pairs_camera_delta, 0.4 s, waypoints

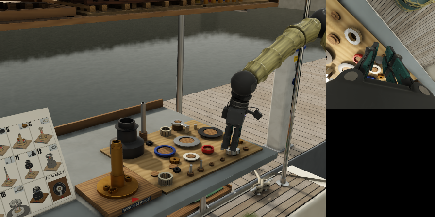R 242 125 1375, -12 91 39, -35 33 -87, 21. Camera 684, 1 -94 -34

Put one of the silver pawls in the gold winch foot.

position x=-103 y=+38 z=-112 rotation rx=-0.6 ry=+8.8 rz=+4.0 grip=-6
